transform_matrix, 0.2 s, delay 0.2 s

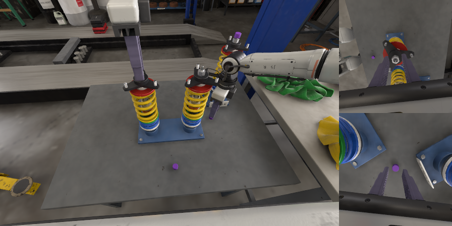R 537 -242 772, -1 0 -100, 79 -61 -1, 38. L 476 60 1056, 0 0 -100, 100 7 0, 35. Base. Head -3 52. Camera 145 -4 1284, 61 -4 -79, -6 -100 0
right matrix: 0.608 0.794 -0.008 0.537 0.794 -0.608 0.000 -0.242 -0.004 -0.006 -1.000 0.772; gripper: 0.038
left matrix: -0.073 0.997 0.003 0.476 0.997 0.073 0.004 0.060 0.004 0.003 -1.000 1.056; gripper: 0.035
base: 0.000 0.000 0.000
head: -0.061 0.909

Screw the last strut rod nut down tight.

right matrix: 0.610 0.793 -0.001 0.538 0.793 -0.610 0.002 -0.241 0.001 -0.003 -1.000 0.771
left matrix: -0.134 0.991 0.003 0.476 0.991 0.134 0.004 0.060 0.004 0.003 -1.000 1.057
